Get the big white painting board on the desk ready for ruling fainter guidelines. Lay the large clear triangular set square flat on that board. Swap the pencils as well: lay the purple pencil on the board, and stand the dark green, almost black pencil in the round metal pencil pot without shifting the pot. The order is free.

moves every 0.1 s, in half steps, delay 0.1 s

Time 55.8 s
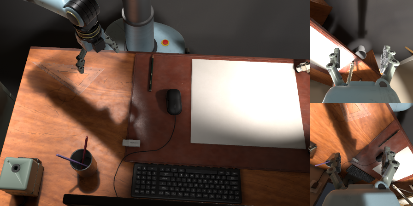C565 R455712389499600499575501567104e395668439 L605713476499600500575501566104e555682533

hold
R500504500 L500504500
R500514500e500516500 L500514500e500516500
R500530502e498530500 L500530502e500532500
R500544502e500542500 L498544502e500544500
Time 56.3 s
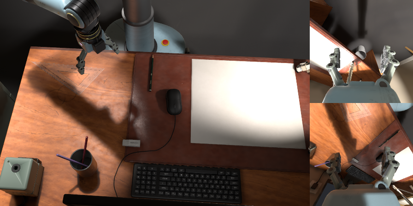C565 R455715389499600499575501567104e395669440 L605715476499600500575501566104e555682533

R500552500e502548504 L500552500e498546502
R500552500e502548502 L500552500e498546502
R500546500e500544500 L500546500e500544500
R500540500e498540498 L500540500e500544500
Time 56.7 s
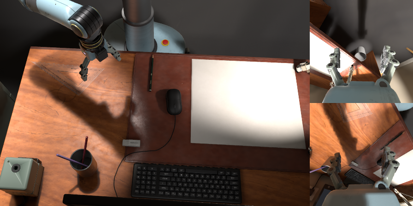C565 R455726389500600499575501567104e395681440 L605727476499600500575501566104e554694533

R498542500e498542498 L500542500e500544500
R498544502e498542500 L500544500e500546500
R500542502e498542500 L500544502e500546500
R500540500e498542498 L500540502e500544500
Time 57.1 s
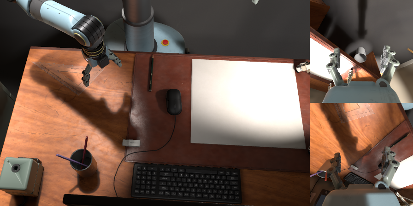C565 R455735389499600499575501567104e395690440 L605736476499600500575501566104e555704533

R500540500e498540498 L500538500e500544498
R500534500e497536494 L500532500e502542496
R500520500e495526493 L500520500e502532496
hold
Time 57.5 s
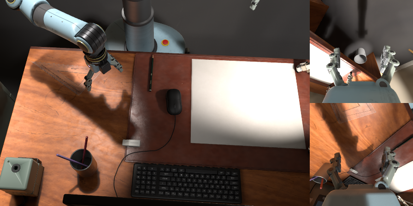C565 R455742389499600499575501567104e394697439 L605743476499600500575501566104e555712533

hold
R500498502
hold
hold
R494498485498492504496
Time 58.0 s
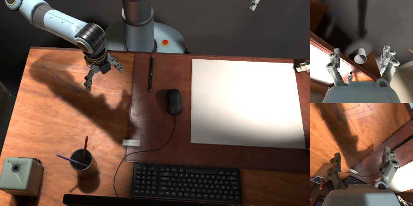C565 R455742389499600499575501567104e394697439 L605742476499600500575501566104e555712533

R487494468495484507488
R482488448492476513500
R475486437492470517491
R472484430492466519500
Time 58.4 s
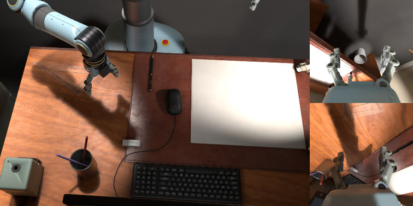C565 R452740381493600495565508576090e399698436 L605743476499600500575501566104e555712533

R472484428492466519490
R472482428492466521500
R472482428494466521491
R472482430496466522500
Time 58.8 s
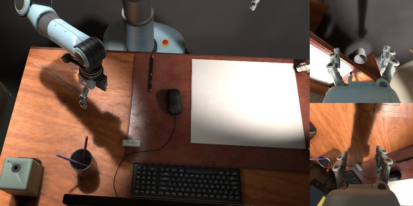C565 R446737368483598489546518587076e404698432 L605743476500600500575501566104e555712533

R474484429495466524491
R474482429495466524500
R474482429495466524490
R472482428497466526500
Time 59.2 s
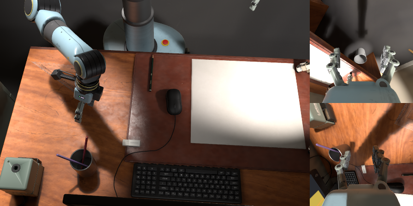C565 R440733351470593481517525595059e414696426 L605743476499600500575501566104e555712533

R472482428497468526490
R474480429499468526500
R474480429501468528490
R474482429501470528500
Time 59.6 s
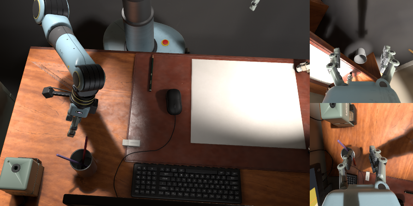C565 R434730336459587473490525596043e423693421 L605743476500600500575501566104e555712533

R476488431501472526497
R482500446502478520500
R488512464500486514500
R496512483
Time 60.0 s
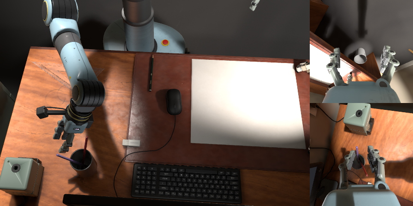C565 R429729324450580468471519594036e431689416 L605743476500600500575501566104e555712533

R499504494
hold
R500500500
R500502498
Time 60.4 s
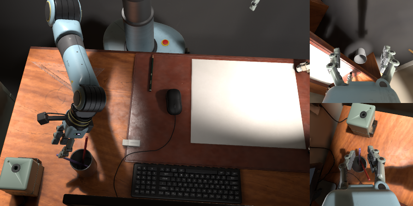C565 R429730322449579467469519593036e431689416 L605743476499600500575501566104e555712533

R497514492498498500500
R494524483
R494530483
R497526488
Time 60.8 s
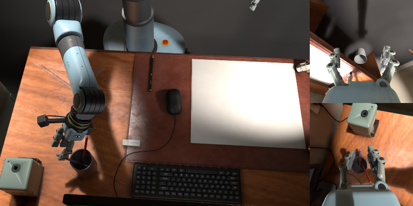C565 R428734320449579466468520593036e433688415 L605743476499600500575501566104e555712533

R501526492
R501522494
R500514498
hold
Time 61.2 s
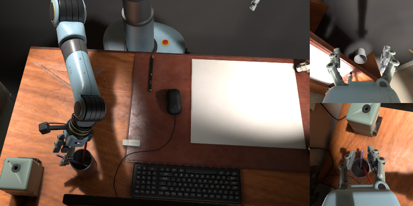C565 R427739318449579466468520593036e436687414 L605743476499600500575501566104e555712533

hold
R500498502500500500464
hold
hold
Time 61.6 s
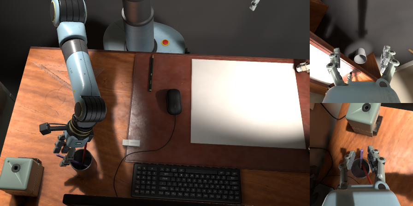C565 R428739318449579466468520593029e436687414 L605743476499600500575501566104e555712533

hold
hold
hold
R498500500
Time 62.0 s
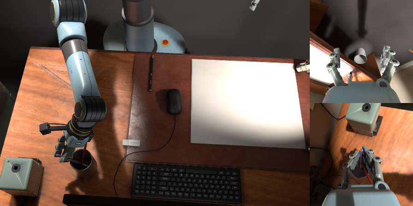C565 R428739318449579466468520593007e436687414 L605743476499600500575501566104e555712533

hold
hold
hold
R491478505
R483454510
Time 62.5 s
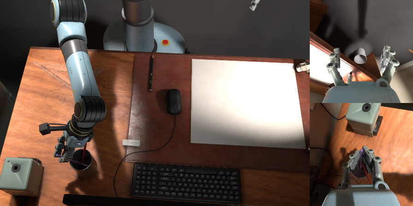C565 R427739318450579466468520593007e435688415 L605743476499600500575501566104e555712533

R474430517
R469420521
R467414520
R467414520
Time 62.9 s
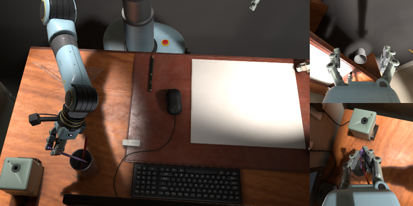C565 R422724321450579465468521592007e423688416 L605743476499600500575501566104e555712533

R472410519
R482414518500502498500
R524444523499506490500
R569484530498510482500
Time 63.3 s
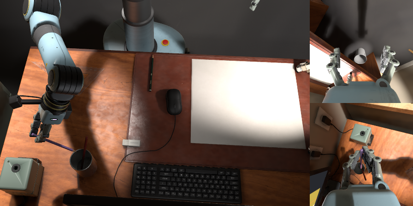C565 R418708325450579465468521592007e416684415 L605743476499600500575501566104e555712533

R597518535497514477500 L500500500
R604534538497514475500
R604540538497514473500
R604540538499514474500
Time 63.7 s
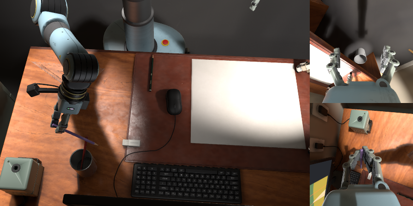C565 R438711332461586466481528594007e425690417 L605743476499600500575501566104e555712532

R606542538499514474500
R607540536499514474500
R605540536499514474500
R602538538499514474500
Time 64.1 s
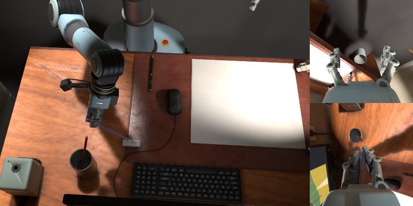C565 R460719340474591469496532595007e436696421 L605743476499600500575501566104e555712532

R604540538501514474500
R604540538501514474500
R604538538501514474500
R602538538501514476500
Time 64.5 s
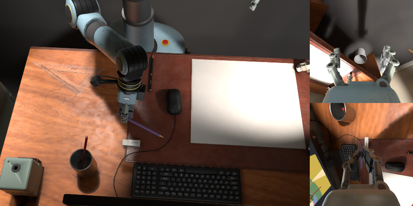C565 R479727346486594471510531595007e445699425 L605743476499600500575501566104e555712533

R603538536503516476500
R603538536505516474500
R602538538505514474500
R602538538503514474500
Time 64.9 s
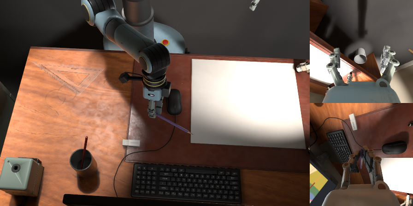C565 R503736354501596474528525593007e459702432 L605743476499600500575501566104e555712532

R602538538503514476500
R602538538505516476500
R604538538507516475500
R602538538507514475500
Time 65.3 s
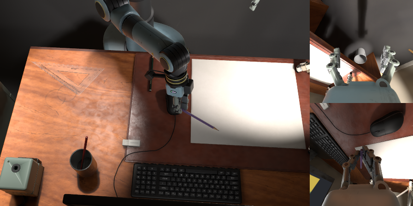C565 R525745362514596476542516589007e469702438 L605743476500600500575501566104e555712533

R600538538507514477500
R597540535507514477500
R579542529504512480500
R556546522504508486500
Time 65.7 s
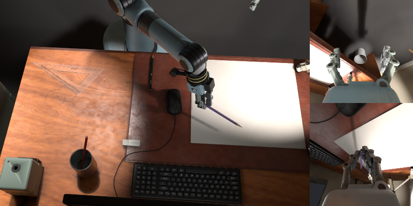C565 R544752368526594478551505586007e476700441 L605743476500600500575501566104e555712533

R529544511503504492500
R510542503
R500526500
hold
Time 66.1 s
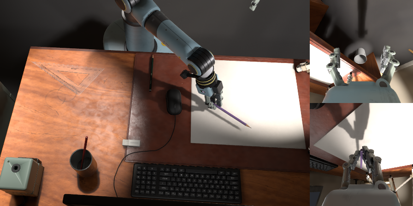C565 R552762371531593479555500584007e481697441 L605743476499600500575501566104e555712533

hold
hold
hold
hold
hold
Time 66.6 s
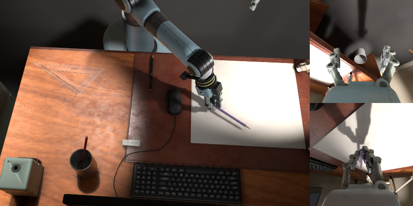C565 R552763371532593479555500584007e480697441 L605743476499600500575501566104e555712533

R498498500
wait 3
R500502500
R500506500498500498500
R500508500
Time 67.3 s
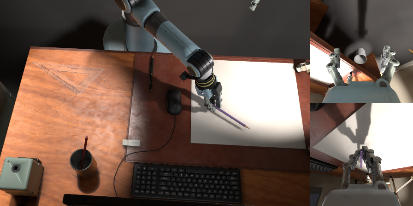C565 R552764371532592479555500584007e480697441 L605743476499600500575501566104e555712533

R500510502
R500508500
R500508500
R500508500
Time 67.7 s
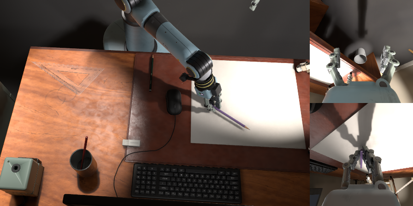C565 R552766371532592478555500584007e480697441 L605743476499600500575501566104e555712533

R500508500
R498510502
R498510502
R500500500
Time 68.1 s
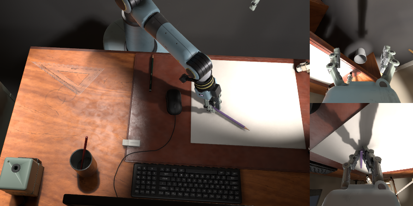C565 R552767371533592478555500584007e481696440 L605743476499600500575501566104e555712533

hold
hold
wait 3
R498500502500500500514
R498500502500500500513
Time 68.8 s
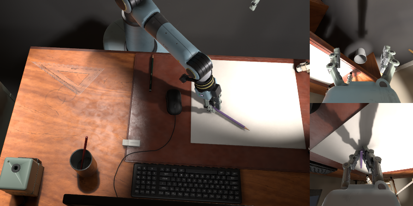C565 R552767371532592478555500584007e481696440 L605743476499600500575501566104e555712533

hold
hold
hold
hold
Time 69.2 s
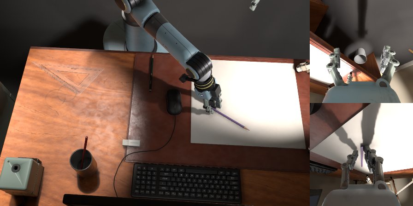C565 R552767371532592478555500584019e480696440 L605743476499600500575501566104e555712533

hold
hold
R500476502
R494452503502502500500
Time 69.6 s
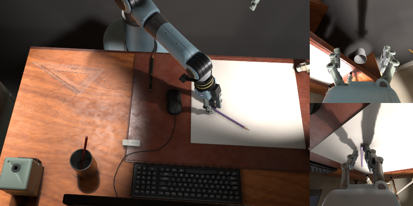C565 R551766371532592479555500584020e480697441 L605743476499600500575501566104e555712533

R473436509508512501500
R450438518514524504500
R437450525516532504500
R432462529517534506500
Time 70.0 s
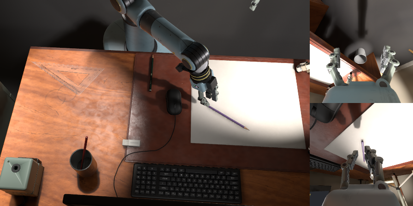C565 R545754374529594481564496577020e476702444 L605743476499600500575501566104e555712533

R430472528517534506500
R428476528517536506500
R428484530517536508500
R428490530517536508503
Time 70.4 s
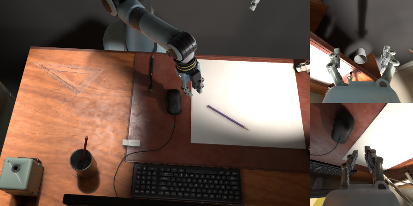C565 R528749381521597487583490555020e466710448 L605743476499600500575501566104e555712533

R428498528515536510500
R428504530515536510503
R428512530513538510500
R428518530513538510500
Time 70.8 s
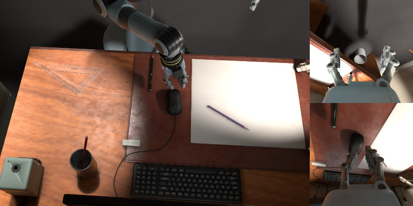C565 R514749388512599492595491531024e457714451 L605743476499600500575501566104e555712533

R428524530513536512500
R428530530511536511504
R430538528509536511500
R439542527509532511500
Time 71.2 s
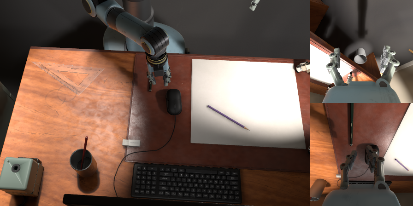C565 R501755393505600497600496508028e450717453 L605743476499600500575501566104e555712533

R460546518507520507500
R483544508
R496528504500502502500
hold
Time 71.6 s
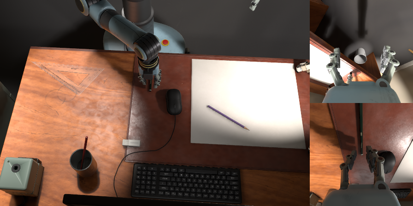C565 R494764396501600500600499496028e443719456 L605743476499600500575501566104e555712533

hold
hold
R500500500
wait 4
R502502500
R502506500
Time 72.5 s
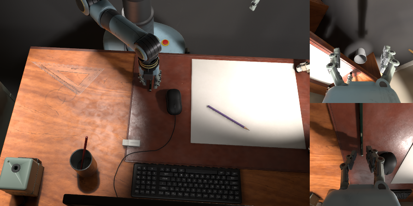C565 R494764396500600500600500496028e443719457 L605743476499600500575501566104e555712533

R502508498
R502510498500502500500
R502510498
R500510500
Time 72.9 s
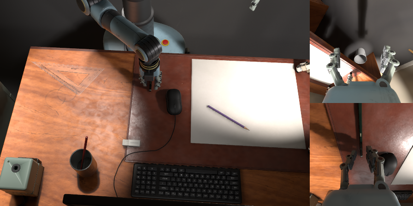C565 R495766396500600500600500495028e444719457 L605743476499600500575501566104e555712533

R500510502
R500510502
R500510500
R500510500
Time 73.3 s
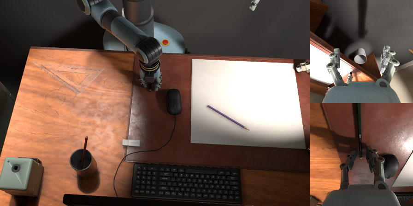C565 R495769396500600500600500495028e444719457 L605743476499600500575501566104e555712533

R500510500
R500500500
hold
hold
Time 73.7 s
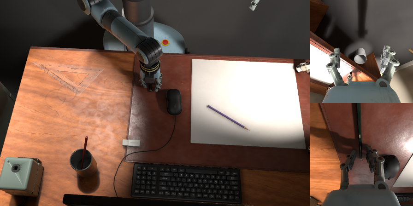C565 R495769396500600500600500495028e444719457 L605743476499600500575501566104e555712533

hold
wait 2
R498500502500500500490
R498500502500500500490
R500500500502500500472
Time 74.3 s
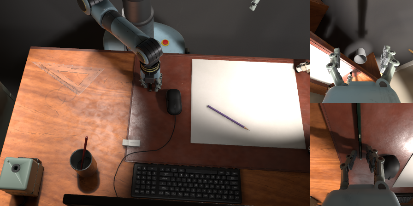C565 R495769396500600500600500495025e444719457 L605743476499600500575501566104e555712533

R500500500
R500500500500500500500
hold
hold
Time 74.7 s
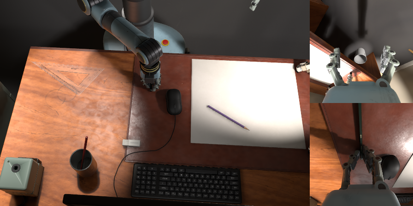C565 R495769396500600500600500495008e444719457 L605743476499600500575501566104e555712533

hold
hold
hold
R498480500
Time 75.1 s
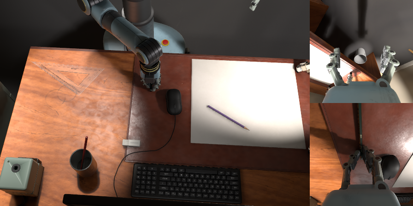C565 R495769396500600500600500495007e444719457 L605743476499600500575501566104e555712533

R496458498
R493440487496502502500
R487436474493504507500
R475434451486506515500
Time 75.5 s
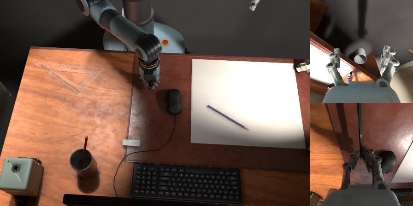C565 R494762395500600499600500494007e443718456 L605743476499600500575501566104e555712533

R464432429478508518500
R459432419474510519500
R457432417471512521500
R455434416471512523500
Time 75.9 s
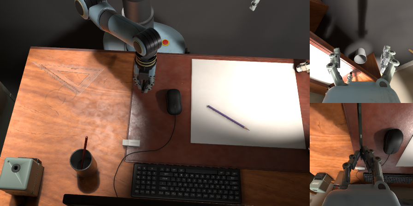C565 R487748383489598486599510488007e444715448 L605743476499600500575501566104e555712533

R455434416471512521500
R453434414469510521500
R454436412467510520500
R454440410467510520500
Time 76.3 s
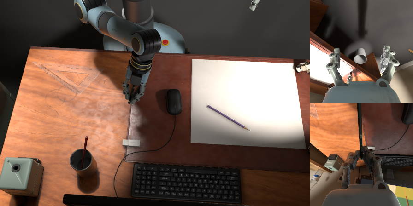C565 R477733363471589466594522475007e446709438 L605743476499600500575501566104e555712533

R454444410468510518500
R454448410466508518500
R454452412464508518500
R454456412464508518500
